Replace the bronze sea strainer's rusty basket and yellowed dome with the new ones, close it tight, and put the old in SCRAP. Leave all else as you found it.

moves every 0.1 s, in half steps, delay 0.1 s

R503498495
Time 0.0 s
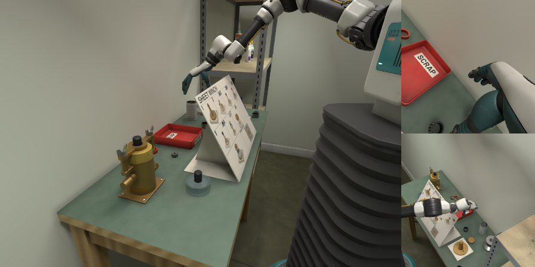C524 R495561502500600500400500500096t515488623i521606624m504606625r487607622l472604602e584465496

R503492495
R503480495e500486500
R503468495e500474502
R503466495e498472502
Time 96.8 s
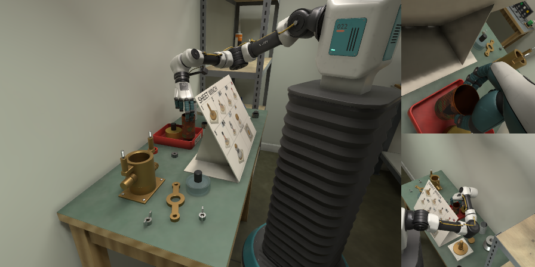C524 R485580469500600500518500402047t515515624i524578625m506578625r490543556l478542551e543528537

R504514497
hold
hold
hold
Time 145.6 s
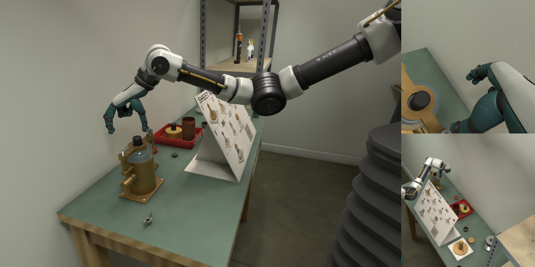C524 R445565403500600500401500489081t514502625i524598625m506598626r490540566l478539560e546539404

R527496504t496494499
R528496496t498493499
R527496492t500492499
R522496487t502492499
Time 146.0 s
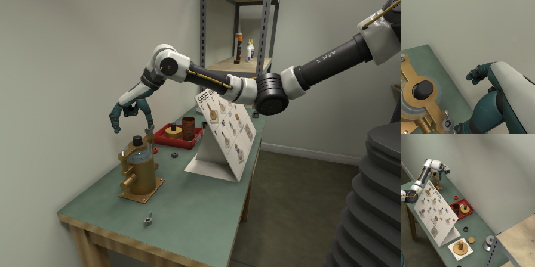C524 R449565404500600500401500489084t509499625i524598625m506598626r490540566l478539560e549540409

R518496483t504493499
R513496480t506495499
R509496477t506496499
R505498475t507497500
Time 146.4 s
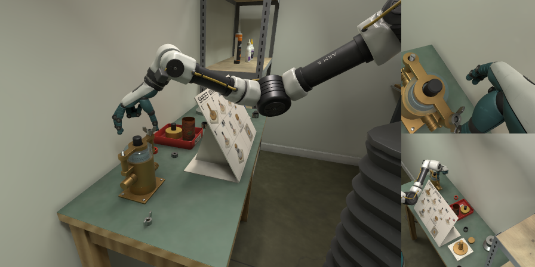C524 R451565401500600500401500489089t510494624i524598625m506598626r490540566l478539560e552542410

R499496476t507498500
R493496479t506500501
R487496482t505502501
R484496486t504504501
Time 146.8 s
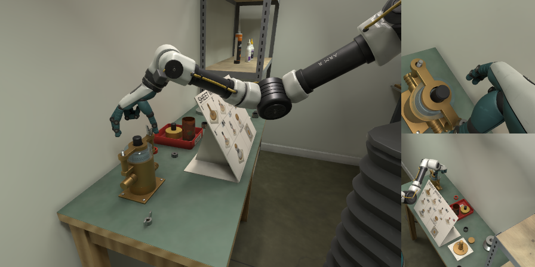C524 R451565397500600500401500489093t515490623i524598625m506598626r490540566l478539560e551543407

R482496490t504505501
R481496497t503506501
R482496502
R484496504t501506501
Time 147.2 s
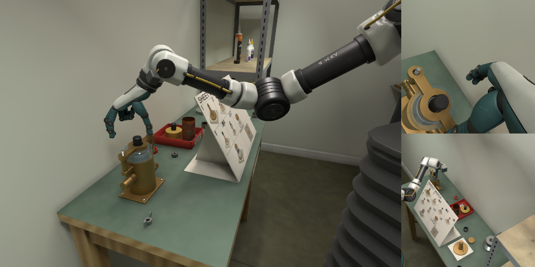C524 R448565396500600500401500489091t518492624i524598625m506598626r490540566l478539560e547542402

Rt499505501
Rt498506501
Rt497505501
Rt497505501
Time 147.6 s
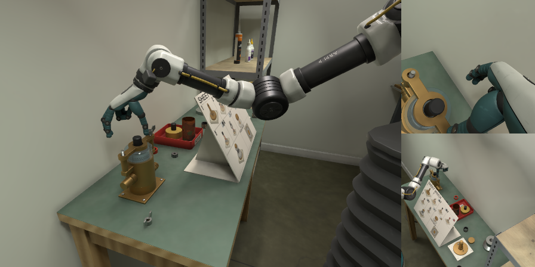C524 R445565397500600500401500489088t518495624i524598625m506598626r490540566l478539560e546541401

Rt497504501
Rt496504501
R500496502
R495498507
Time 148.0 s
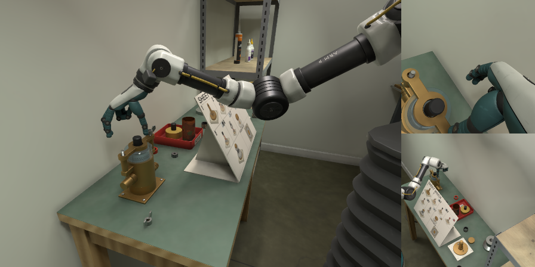C524 R445565397500600500401500489087t517496625i524598625m506598626r490540566l478539560e546541401

R492498513t497503500
R493496519t496503500
R497496523t496502500
R503496522
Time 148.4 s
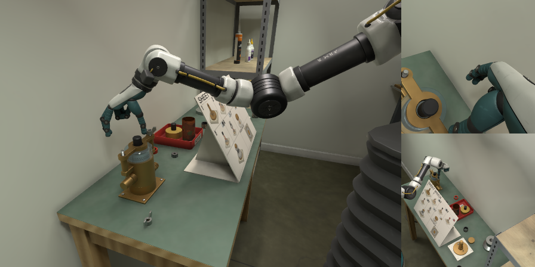C524 R444565399500600500401500489085t517498625i524598625m506598626r490540566l478539560e545539400

R511496521t495500500
R515496520t494499499
R521496517t494497499
R524496513t494494498
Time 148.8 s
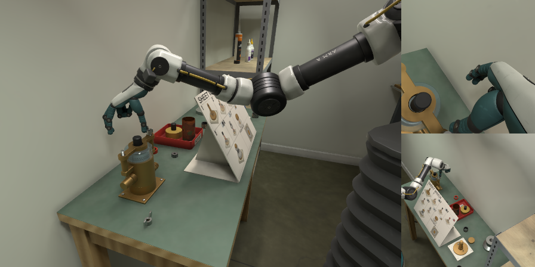C524 R444565402500600500401500489081t517502626i524598625m506598626r490540566l478539560e546539404

R527496508t495494498
R526496500t497492498
R527498494t498491498
R525496488t501491499
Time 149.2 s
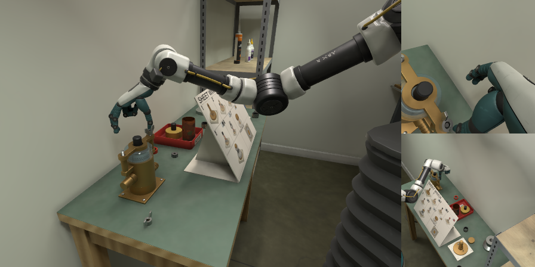C524 R448565404500600500401500489084t510499624i524598625m506598626r490540566l478539560e549540408

R520496485
R515496480t504494499
R511496478t505496499
R507496475t506498500
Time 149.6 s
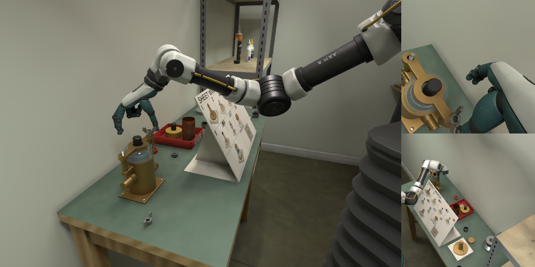C524 R451565402500600500401500489090t510493623i524598625m506598626r490540566l478539560e552542410

R501496476t506499500
R495496477t506501501
R489496481t506502501
R486496486t505503501
